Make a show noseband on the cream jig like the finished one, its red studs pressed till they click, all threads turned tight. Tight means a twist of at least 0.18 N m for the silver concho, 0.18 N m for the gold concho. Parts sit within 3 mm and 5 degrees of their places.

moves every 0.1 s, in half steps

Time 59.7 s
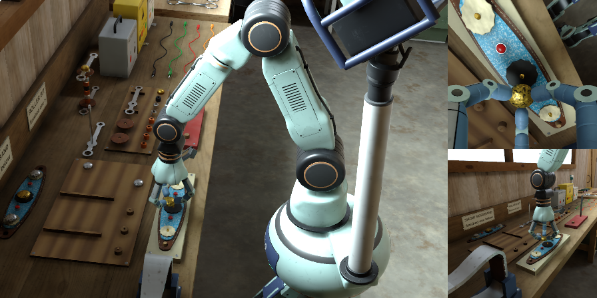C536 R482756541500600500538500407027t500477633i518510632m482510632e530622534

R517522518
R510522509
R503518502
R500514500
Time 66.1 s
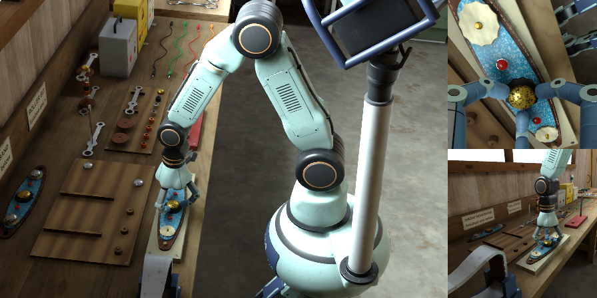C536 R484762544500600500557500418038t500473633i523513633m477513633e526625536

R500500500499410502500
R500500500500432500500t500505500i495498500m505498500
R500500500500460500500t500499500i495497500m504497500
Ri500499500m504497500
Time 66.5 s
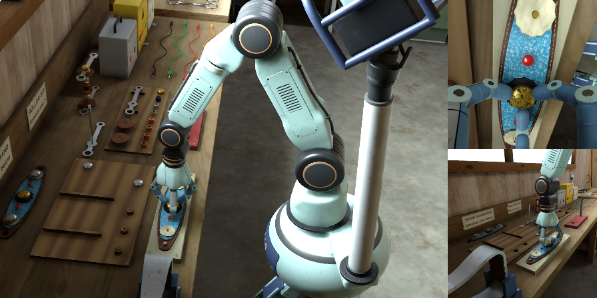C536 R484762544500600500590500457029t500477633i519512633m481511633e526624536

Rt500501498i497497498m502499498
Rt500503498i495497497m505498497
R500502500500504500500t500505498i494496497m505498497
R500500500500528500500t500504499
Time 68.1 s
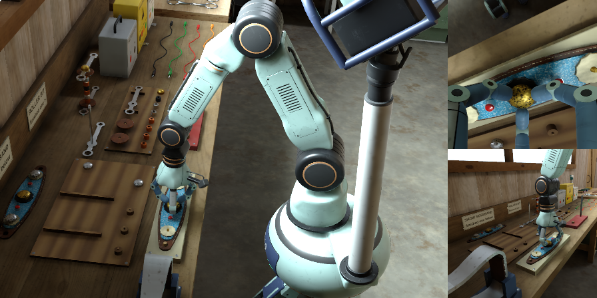C536 R484762544500600500411500454027t500477632i518511633m482510632e527624536

R501502498500610500500
R501502498501610498500
R501502498501612498500
R501502498500610500500
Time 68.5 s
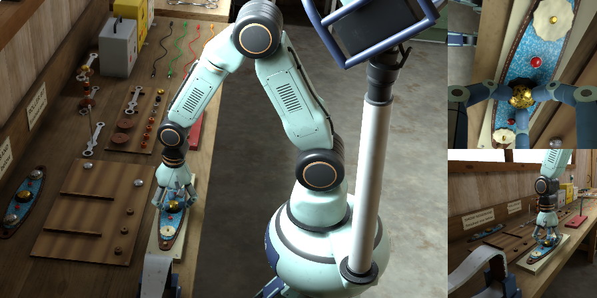C536 R484762544500600500407500536027t500477632i518511633m482510632e526625536

R501502498500608500500
R503502499500608500500
R501502498500610500500
R501502498500610500500
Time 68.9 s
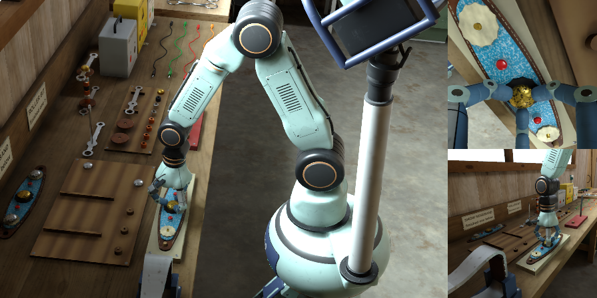C536 R484762544500600500463500593027t500478632i518511633m482511632e526624536

R501502498501610498500
R500502500501610498500
R500502500502610501500i494497497m504496498
R500502500502608501500
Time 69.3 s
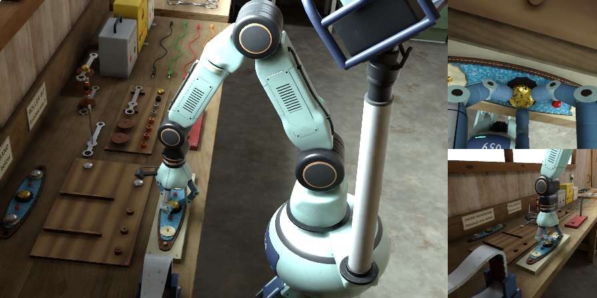C536 R484762544500600500543500590027t500477632i518511633m482510632e526624536

R500502500500610500500
R498502499500610500500
R498502499501608498500i496498498m503498498
R500502500501590498500t500501499i499499499m501499499
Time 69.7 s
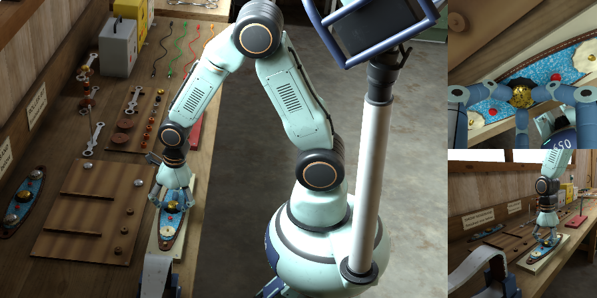C536 R484762544500600500595500530027t500477632i518511633m481510632e526624536

R500502500502564501500t500499500i501500500m499501500
R500502500500514500500t500496500i503502500m497502500
R500502500500458500500t500495500i504502500m496502500
R497502501500422500500i504502500
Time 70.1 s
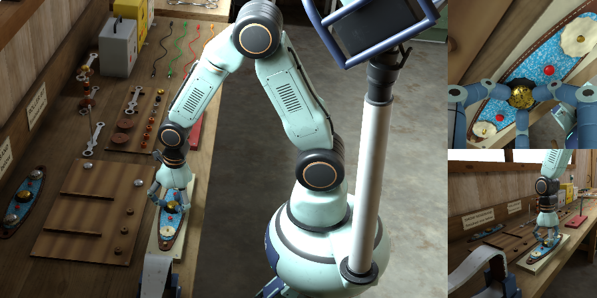C536 R484762544500600500598500518032t500474632i520512632m479512632e526625536

R498500499500400500500t500499500i503502500m497501500
R500500500500392500500i502501500m498501500
R502500501500392500500
R500500500498392499500i501500500m500501500
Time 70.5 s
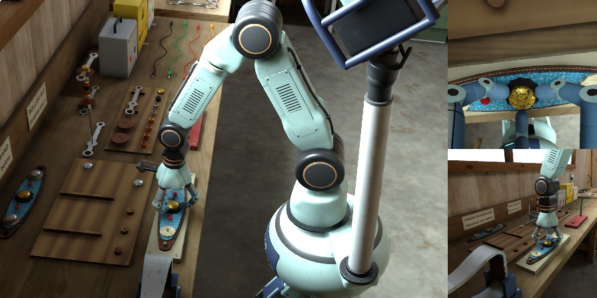C536 R484762544500600501557500582037t500473632i523514632m476513632e526625536

R500500500497392501500
R500500500499392502500
R500500500500390500500
R500500500500392500500
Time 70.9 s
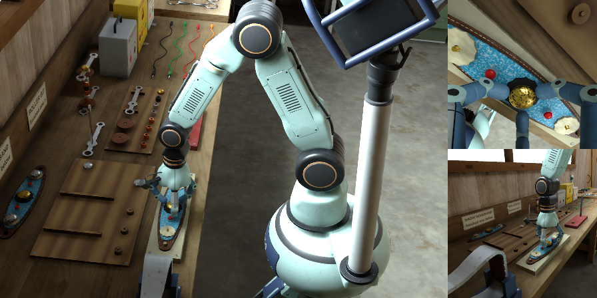C536 R484762544500600500478500598038t500473632i523513633m477514632e526625536

R500500500498392499500
R500500500498390499500
R500500500500390500500
R500500500500392500500
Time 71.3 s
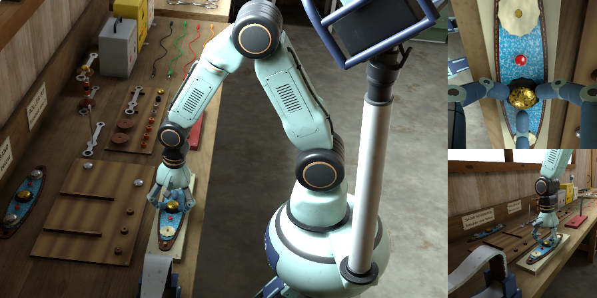C536 R484762544500600500414500551038t500473632i523513633m477514632e526625536

R500500500500390500500
R500500500500392500500
R500500500498390499500
R500500500498392499500
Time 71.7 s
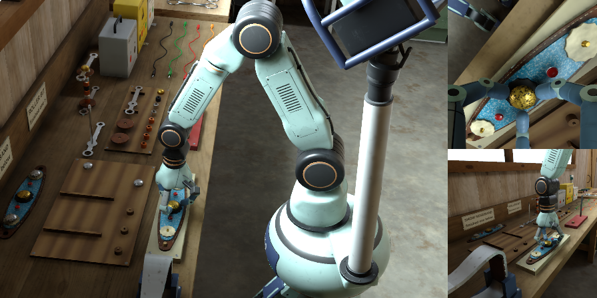C536 R484762544500600500404500472038t500473632i523513633m477514632e526625536

R500500500500390500500
R500500500499390502500
R500500500500390500500
R500500500500392500500
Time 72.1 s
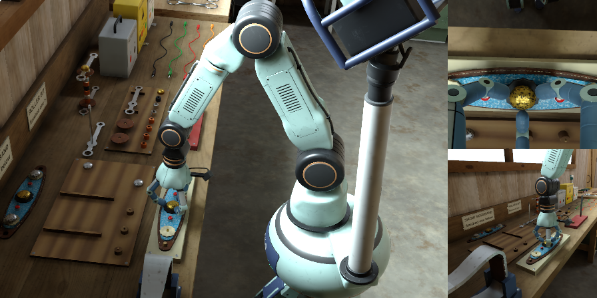C536 R484762544500600500455500411038t500473632i523513633m477514632e526625536

R500500500500390500500
R500500500500390500500
R500500500500390500500
R500500500498392499500
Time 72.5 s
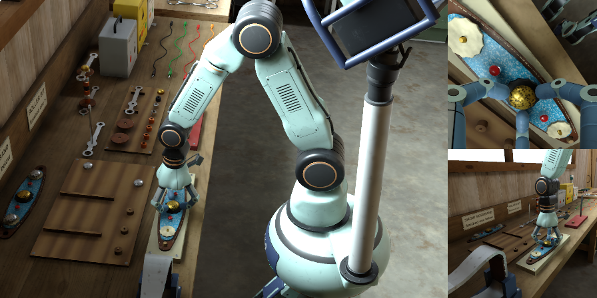C536 R484762544500600500536500407038t500473632i523513633m477514632e526625536

R500500500498396499500t500505500i496498500m504498500
R500500500500410500500
R500500500500430500500i496498500m504498500
R500500500500462500500t500503501i496497500m504497500
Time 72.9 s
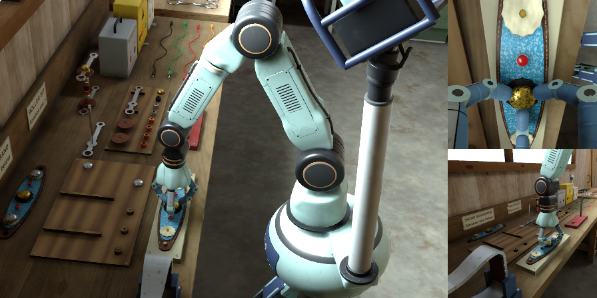C536 R484762544500600500586500449030t500477632i520512633m480512632e526625536

Rt500497500i496497500m504497500
R500500500500498500500t500498500i500499500m501500500
Rt500502498i496497497m505498497
Rt500503499
Rt500504499i495497497m505497497
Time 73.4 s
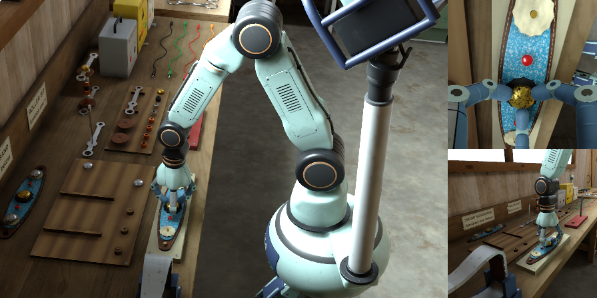C536 R484762544500600500589500455027t500477632i519510632m481511632e526625536

hold
R500502500500516500500
R500502500500540500500
R500502500500570500500
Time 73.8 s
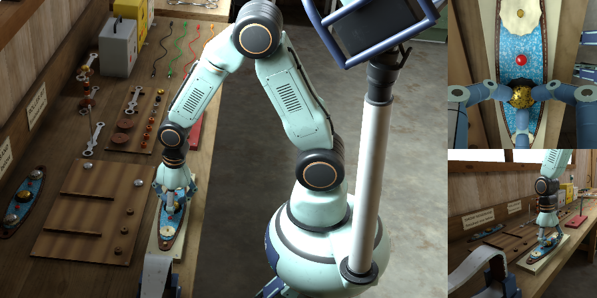C536 R484762544500600500578500437027t500478632i519510632m481511632e526625536

R500502500500598500500
R500502500500612500500
R500502500500620500500
R502502501500622500500
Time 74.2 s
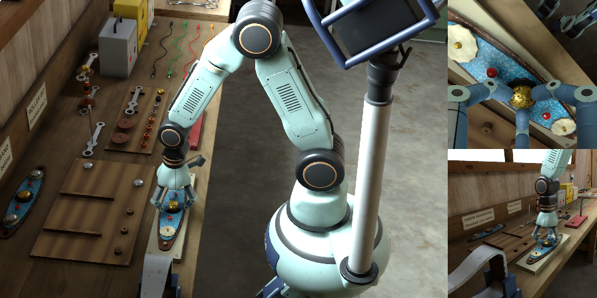C536 R484762544500600500506500400027t500478632i519510632m481511632e526624536

R502502501501620498500
R500502500501620498500
R500502500500618500500
R500502500500618500500
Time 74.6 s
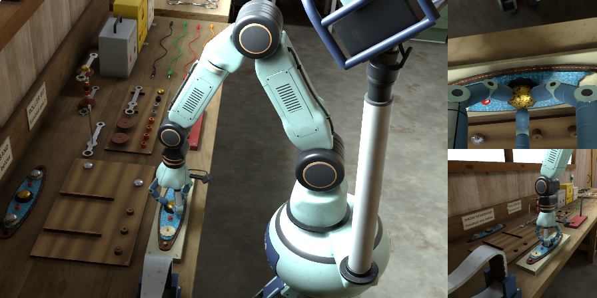C536 R484762544500600500426500433027t500478632i519510632m482511632e526625536

R500502500500618500500
R500502500500618500500
R500502500500620500500
R500502500501616498500
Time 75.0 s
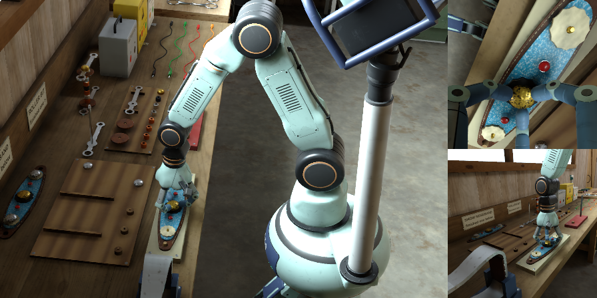C536 R484762544500600500401500515027t500478632i519510632m482511632e526625536

R500502500501618498500
R501502498502620501500
R501502498502618501500
R500502500500618500500
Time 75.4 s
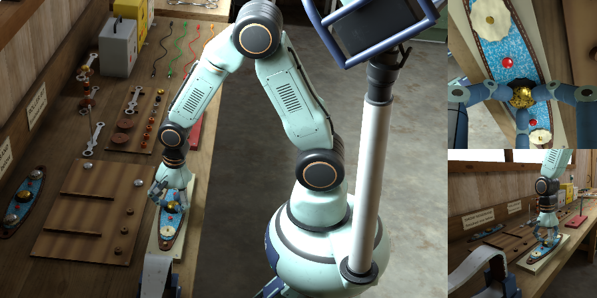C536 R484762544500600500450500587027t500478632i518510632m481511632e526625536

R500502500500620500500
R500502500500616500500
R500502500500618500500
R500502500501618498500
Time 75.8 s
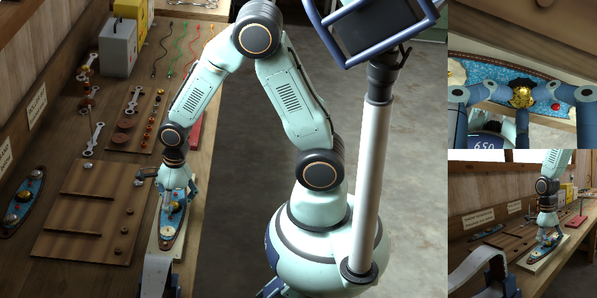C536 R484762544500600500536500593027t500478632i518510632m481511632e526625536

R500502500501618498500
R500502500502616501500
R500502500502616501500t500503498i495498498
R500502500500606500500t500502499i498499499m502499499
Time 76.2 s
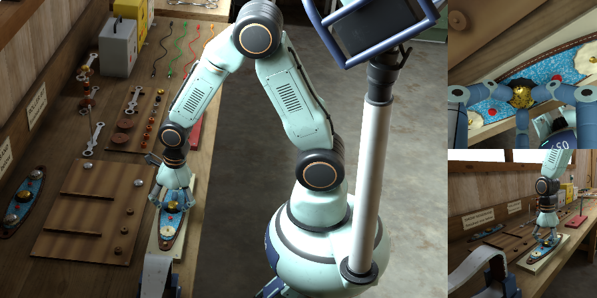C536 R484762544500600500595500532027t500478632i518510632m481511632e526625536

R500502500500584500500t500501500i499500500m500500501
Rt500498500i502501500m498501500
R500502500500484500500t500495500i504502500m496502500
R500502500500436500500
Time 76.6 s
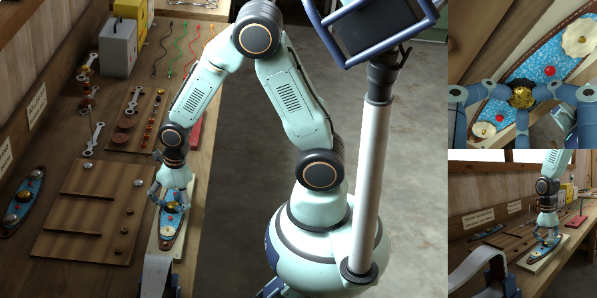C536 R484762544500600500598500520032t500475632i520511632m479512632e526625536

R498500499500402500500t500498500i503502500m497502500
R498500499500388500500t500499500i502501500
R500500500500386500500
R500500500500382500500i501501500
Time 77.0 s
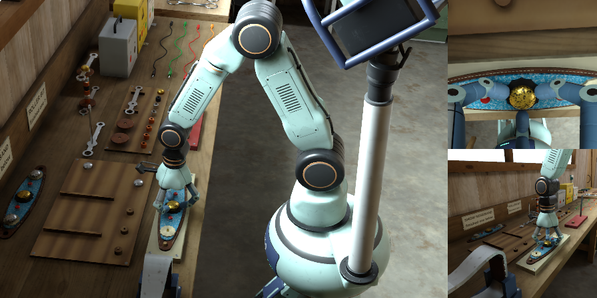C536 R484762544500600500551500586037t500473632i523513632m477513632e526625536

R500500500500382500500
R500500500498382499500t500500501
R500500500498384499500
R500500500500384500500
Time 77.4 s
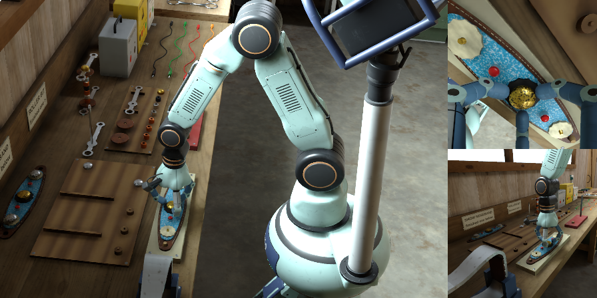C536 R484762544500600500465500594037t500473633i523513632m477513632e526625536

R500500500500384500500
R500500500498384499500
R500500500498384499500
R500500500499382502500
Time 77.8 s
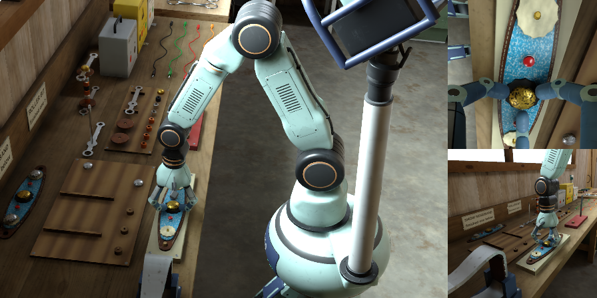C536 R484762544500600500406500533037t500473633i523513632m477513632e526625536

R500500500499384502500
R502500501500382500500
R500500500500384500500
R500500500500382500500
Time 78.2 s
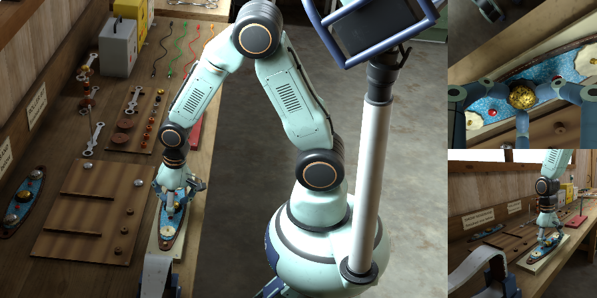C536 R484762544500600500415500448037t500473633i523513632m477513632e526625536

R500500500500382500500
R500500500500382500500
R500500500500380500500
R500500500500396500500t500505500i496498500m504498500
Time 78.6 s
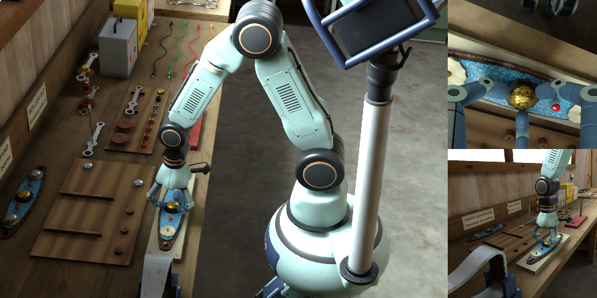C536 R484762544500600500486500401037t500473633i523513632m477513632e526625536

R500500500500416500500
R500500500500446500500t500505500i496498500m504498500
R500500500500476500500t500503500i496498500m504498500
Rt500498500i496498500m504498500
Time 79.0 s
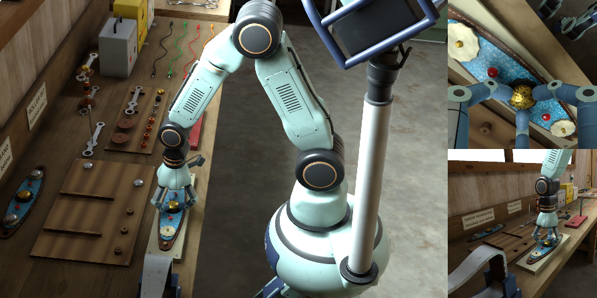C536 R484762544500600500520500402028t500478633i519511633m481511633e526625536

Rt500499500i500499500m501500500
R500502500t500502498i496497497m505497497
R500502500500514500500
R500502500500540500500t500504498i495497497m505497497
R500502500500568500500i495498498
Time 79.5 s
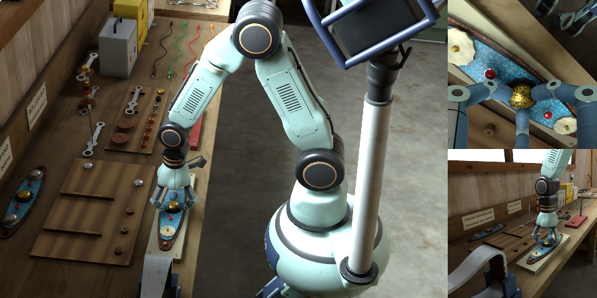C536 R484762544500600500506500400027t500478632i519510632m482511632e526625536

R500502500501590498500
R500502500501600498500
R502502501500602500500
R502502501500604500500
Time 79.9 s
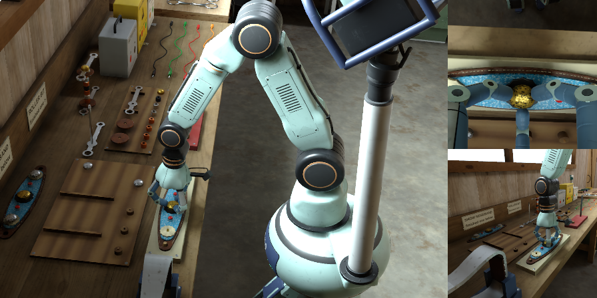C536 R484762544500600500440500420027t500478632i519510632m482511632e526625536

R500502500500604500500
R500502500500606500500
R500502500500606500500
R500502500500604500500
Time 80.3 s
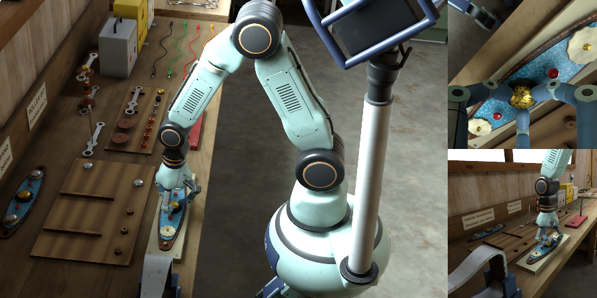C536 R484762544500600500401500486027t500478632i519510632m482511632e526625536

R500502500500604500500
R500502500500604500500
R500502500501604498500
R500502500501606498500
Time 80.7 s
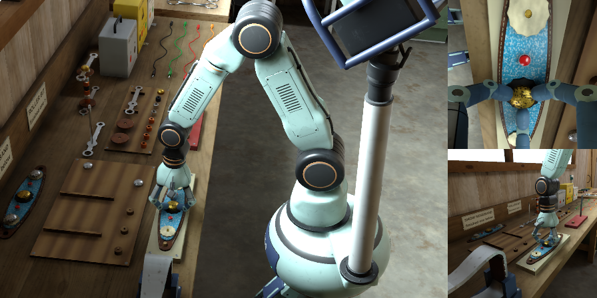C536 R484762544500600500419500559027t500478632i519510632m482511632e526625536

R500502500500604500500i494499498m504496498
R500502500502600501500
R500502500502590501500
R500502500500580500500
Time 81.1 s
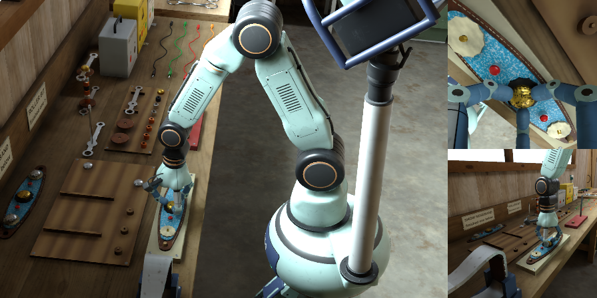C536 R484762544500600500481500598027t500478632i519510632m482511632e526625536

R500502500500566500500
R500502500500554500500
R500502500500548500500i492500497m504493497
R500504500500542500500t500504498i491500496m505492496
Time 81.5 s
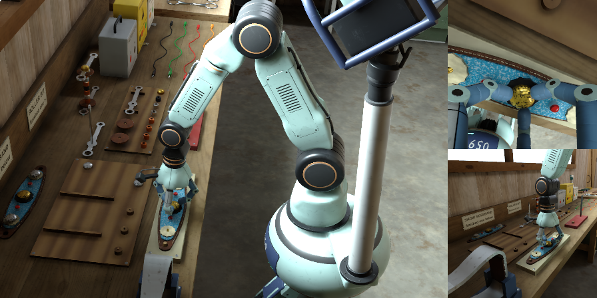C536 R484762544500600500523500597028t500478632i520509632m483513633e526625536

R500504500500540500500
R500502500500538500500t500506498i489501496m506490495
R500502500500534500500t500506497i488501495
R500504500500528500500t500507497i487501495m507489494
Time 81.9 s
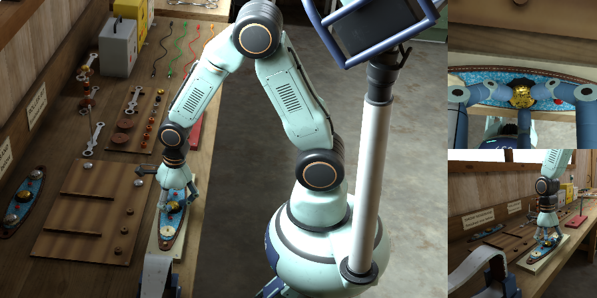C536 R484762544500600500549500587028t500478632i520508632m482513633e526625536

R500504500500518500500t500507496i486500494m508488493
R500504500500512500500
R500504500500510500500t500508496i484500493m509486492
R500504500501510498500
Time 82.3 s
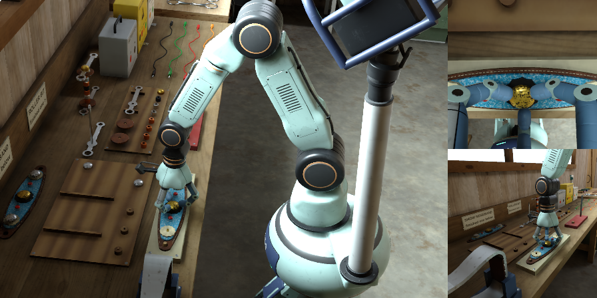C536 R484762544500600500557500582028t500478632i520508632m482513633e526625536

R500504500501510498500t500509495i483500492m510485491
R501504498500508500500t500510495i482500491m511485490
R501504498500508500500t500510494i481499490m511484489
R500504500500508500500
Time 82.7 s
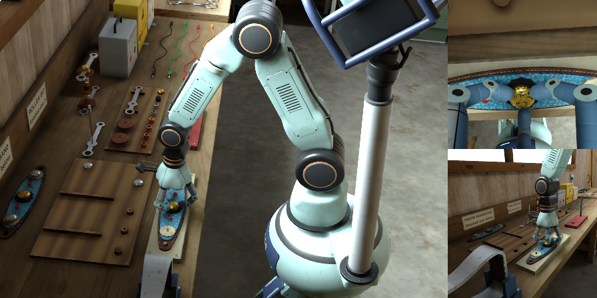C536 R484762544500600500561500579028t500478632i520508632m482513633e526625536

R500504500500506500500t500511494i480499489m512483488
R501504498500506500500
R501504498500506500500
R501504498500506500500i479500488m512482487
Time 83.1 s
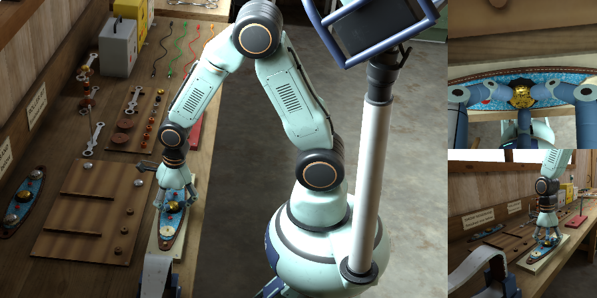C536 R484762544500600500564500577028t500478632i520509632m482513633e526625536

hold
hold
R500500500500500500500
hold
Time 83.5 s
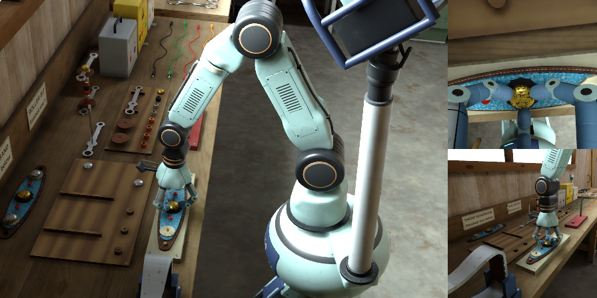C536 R483762544500600500564500577027t500478632i519509632m482513633e526625536

hold
Ri479501488m512481487
R500500500500500500500
hold
hold
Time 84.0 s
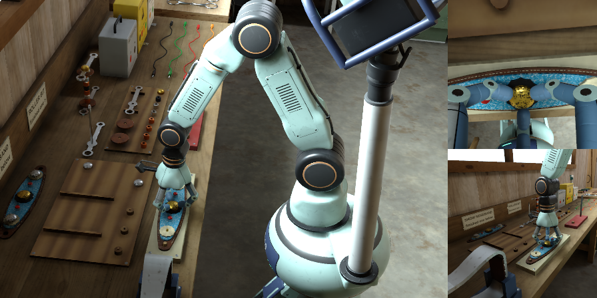C536 R483762544500600500562500578027t500478632i519509632m481512633e526625536

hold
Ri481500489m513483488
R501502498500500500500t500505497i492498496m507493495
R504502498500498500500t500499500i501500500m500500501
Rt500497500i502501500m498501500
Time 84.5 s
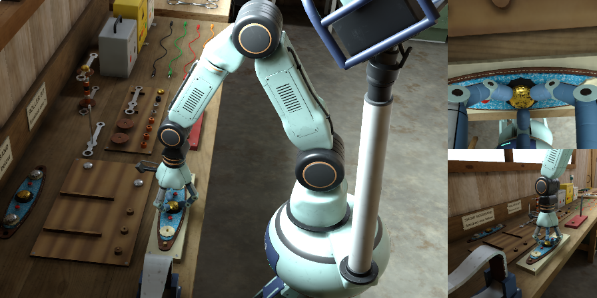C536 R484762544500600500561500579028t500477632i519509632m482512633e526625536

R501502498500500500500t500495500i504503500m496502500
Rm495503500
R500502500i503502500
R500498500i502502500m498501500
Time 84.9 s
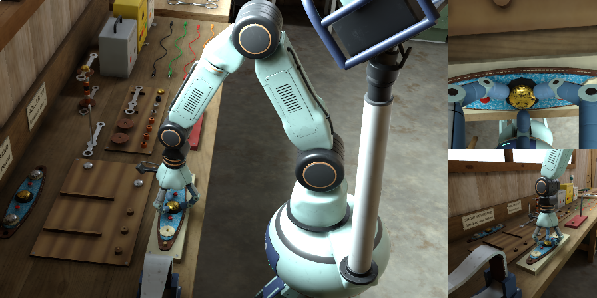C536 R484762544500600500561500579037t500473632i523511632m477515633e526625536

R499486502500496500500m499499500
R491476506500488500500
R468476522500472500500i500501500
R442482540500456500500
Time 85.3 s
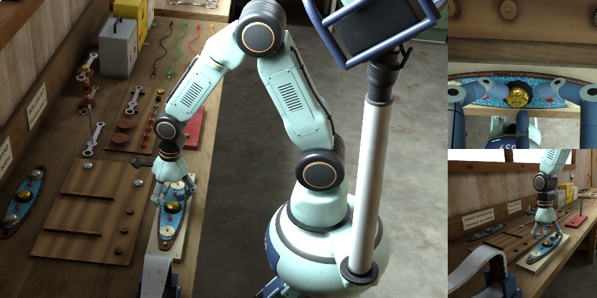C536 R479758547500600500548500587038t500473632i523513632m476514633e528624536

R423490554500446500500
R414498560500440500500
R411500563500436500500
R413500562502434501500
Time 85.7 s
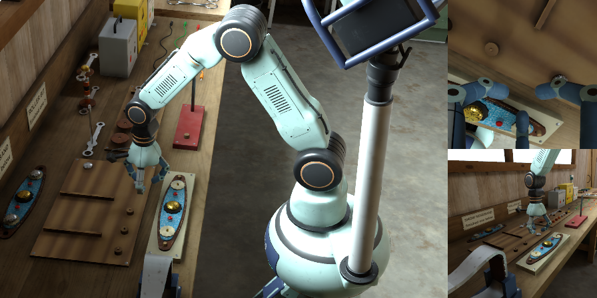C536 R460757560501600500504500600038t500473632i523513632m476514633e518631542

R410502562501432503500
R410502562499430502500
R410500562500430500500
R410500562502432501500
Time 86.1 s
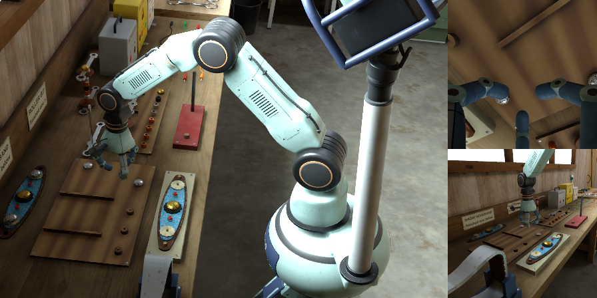C536 R440757574501600500454501589038t500473632i523513632m476514633e507642549

R410502562501430503500
R414504560501434503500
R420508554501438503500
R430514547501440503500
